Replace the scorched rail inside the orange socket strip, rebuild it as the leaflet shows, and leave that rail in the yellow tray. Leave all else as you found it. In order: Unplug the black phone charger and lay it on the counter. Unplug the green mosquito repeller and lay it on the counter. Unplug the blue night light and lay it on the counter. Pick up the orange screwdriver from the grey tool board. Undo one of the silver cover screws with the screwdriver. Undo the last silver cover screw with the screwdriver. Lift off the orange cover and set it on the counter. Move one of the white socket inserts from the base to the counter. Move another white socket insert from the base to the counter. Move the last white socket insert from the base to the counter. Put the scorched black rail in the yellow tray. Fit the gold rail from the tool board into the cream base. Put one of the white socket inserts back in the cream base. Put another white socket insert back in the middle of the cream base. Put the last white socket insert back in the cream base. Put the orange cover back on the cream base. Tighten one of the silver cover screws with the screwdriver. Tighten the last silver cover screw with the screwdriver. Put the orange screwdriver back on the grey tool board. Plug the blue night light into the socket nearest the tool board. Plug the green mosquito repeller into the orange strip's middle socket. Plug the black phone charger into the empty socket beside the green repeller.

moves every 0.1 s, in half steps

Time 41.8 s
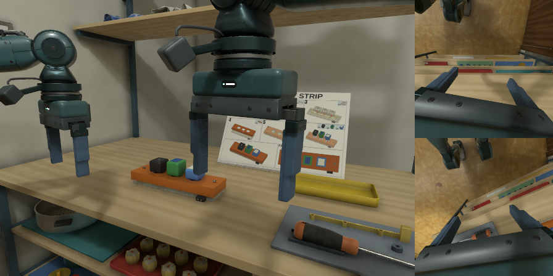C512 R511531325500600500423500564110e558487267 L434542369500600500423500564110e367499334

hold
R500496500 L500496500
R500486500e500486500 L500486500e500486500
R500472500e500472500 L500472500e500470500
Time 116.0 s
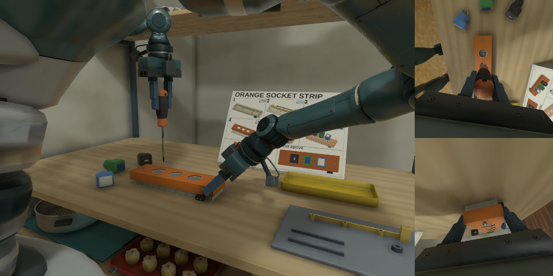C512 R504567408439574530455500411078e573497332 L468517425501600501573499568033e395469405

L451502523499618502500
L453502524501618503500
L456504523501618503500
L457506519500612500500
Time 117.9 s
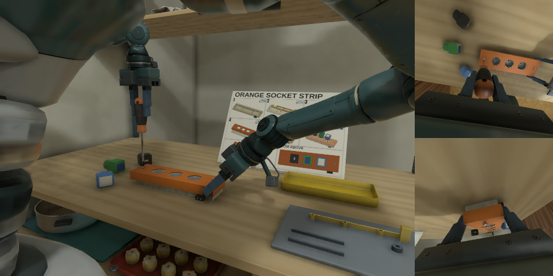C512 R504567408439574530455500411078e573497332 L453524432501600501588500453033e382471404

L500510500500452500500
L500506500500408500500
L500506500500386500500
L502506501500380500500e504506500
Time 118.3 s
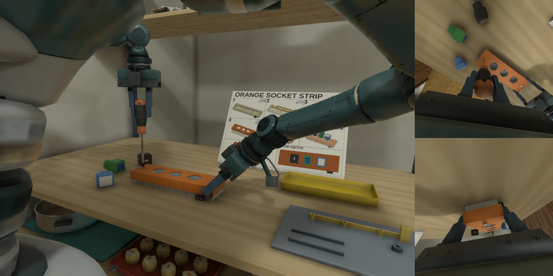C512 R504567408439574530455500411078e573497332 L453524432500600501600500505033e383473404

L502506501500378500500
L502504501500380500500
L500504500501380498500e502506501
L499504502501390498500
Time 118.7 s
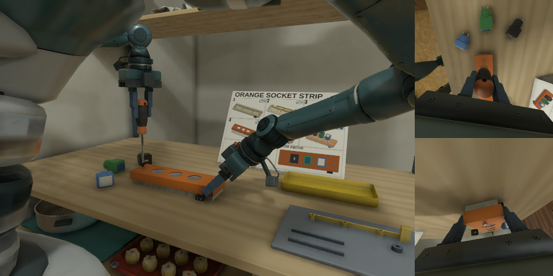C512 R504567408439574530455500411078e573496332 L453524432499600501560500580033e384474404

L499504502501428498500
hold
hold
hold
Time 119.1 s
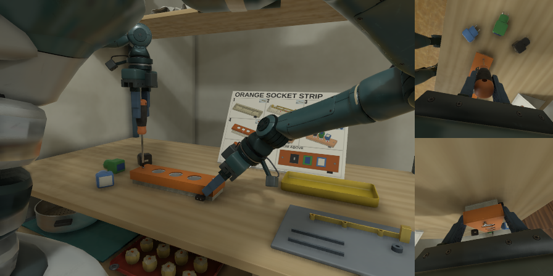C512 R504567408439574530455500411078e573496332 L453524432499600500532500595033e384474404

L502504501500450500500
L500504500500402500500e500502500
L500504500503382499500
L500504500503382499500
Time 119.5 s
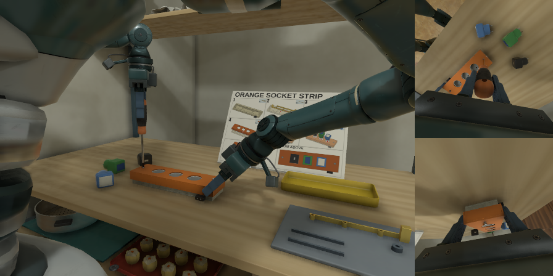C512 R504567408439574530455500411078e573497332 L453524432498600499476500597033e384474404

L499504502501380498500
L499504502501380498500e496508498
L499504502503380499500
L500504500503380499500
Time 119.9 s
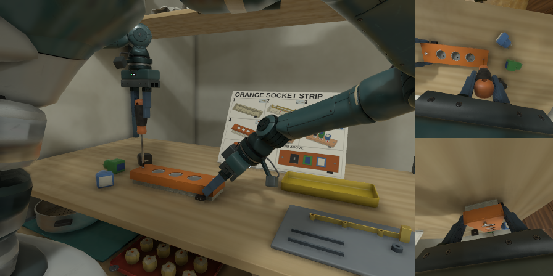C512 R504567408439574530455500411078e573497332 L453524432499600498410500544033e384476404

L497504501503380499500e496510498
L497504501503378499500
L497504501503380499500e496508498
L500504500502380501500
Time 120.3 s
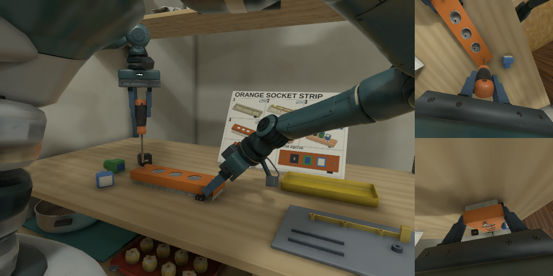C512 R504567408439574530455500411078e573497332 L453524432501600499408500460033e383478403

L500504500502378501500e496504498
L500504500502388501500
L497504501500430500500
L497504501500472500500
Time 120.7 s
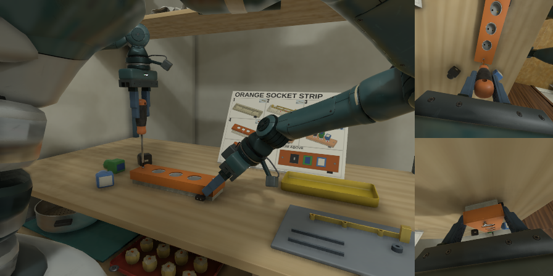C512 R504567408439574530455500411078e573497332 L453524432501600499459500409033e383479403

hold
L500504500502500501500
hold
hold
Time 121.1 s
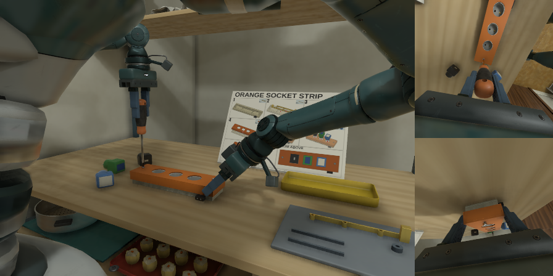C512 R504567408439574530455500411078e573497332 L453524432501600500462500408033e383479403

L497494501500510500500
L498486499500526500500
L500484500500562500500
L502492501500596500500
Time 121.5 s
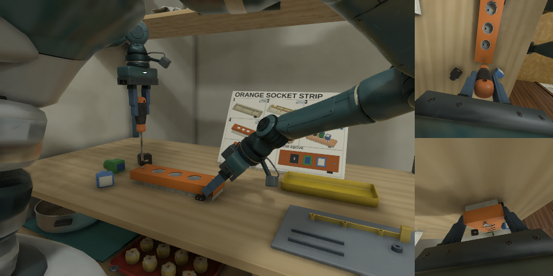C512 R504567408439574530455500411078e573497332 L453522432501600499442500419033e383478403

L499498502500614500500
L499500502500616500500e501486503
L499500502499616502500
L500498500497616501500
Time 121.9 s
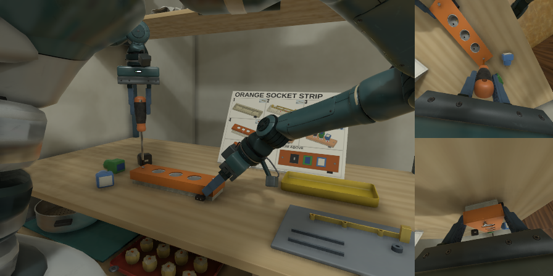C512 R504567408439574530455500411078e573497332 L453522432500600499401500489033e383476404

L502500501498616499500
L502500501500616500500
L502500501500618500500e504492502
L500498500500616500500
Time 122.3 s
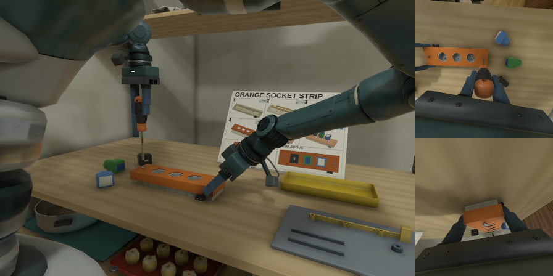C512 R504567408439574530455500411078e573497332 L453522432499600499427500568033e384475404

L500500500500616500500
L500500500500618500500e497488501
L503498499500618500500
L501498498499616502500
